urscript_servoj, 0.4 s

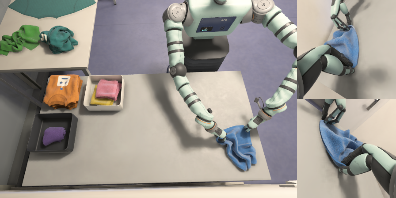R joints 73 14 -28 39 82 -60 -24, 698 -11 777, 9 13 -99, 57 81 16, 4, tips 13 30 105, 18 46 106, 3 48 107. L joints 92 51 -102 72 123 -26 -16, 648 158 775, 3 -3 -100, -68 73 -4, 2, tips 13 -31 106, 18 -45 106, 3 -46 106. Torso joints 175. Base. Camera 923 -379 1797, -42 -1 -91, 3 100 -3
servoj([1.2720, 0.2361, -0.4849, 0.6828, 1.4266, -1.0458, -0.4169]) # right
rq_move(241) # right
set_thumb([0.013, 0.030, 0.105]) # right
set_index([0.018, 0.046, 0.106]) # right
set_middle([0.003, 0.048, 0.107]) # right
servoj([1.6069, 0.8948, -1.7746, 1.2633, 2.1528, -0.4452, -0.2714]) # left
rq_move(248) # left
set_thumb([0.013, -0.031, 0.106]) # left
set_index([0.018, -0.045, 0.106]) # left
set_middle([0.003, -0.046, 0.106]) # left
set_torso([0.175])
set_base([0.000, 0.000, 0.0000])

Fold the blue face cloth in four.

servoj([1.2327, 0.2658, -0.5061, 0.7903, 1.3791, -1.0493, -0.3084]) # right
rq_move(255) # right
set_thumb([0.014, 0.049, 0.099]) # right
set_index([0.016, 0.031, 0.101]) # right
set_middle([0.004, 0.039, 0.103]) # right
servoj([1.6190, 0.9187, -1.7938, 1.3070, 2.1234, -0.3981, -0.2437]) # left
rq_move(255) # left
set_thumb([0.014, -0.048, 0.099]) # left
set_index([0.017, -0.034, 0.102]) # left
set_middle([0.004, -0.040, 0.103]) # left
set_base([0.000, 0.000, 0.0001])
